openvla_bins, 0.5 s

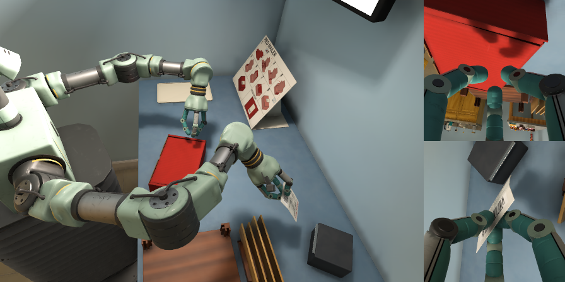R 213 153 769, 64 66 40, -70 29 65, 0, tips 0 -8 146, 6 3 146, -6 3 145. L -74 -33 1018, -14 96 26, 78 -5 63, 17, tips 0 17 147, 14 -8 147, -15 -8 147. Base. Camera 870, 5 -67 -74

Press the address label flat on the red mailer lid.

51 91 159 128 122 122 0 128 128 128 128 128 128 128 128 128 128 128 128 128 128 128 32 128 128 128 128 128 128 128 128 128 128 128 128
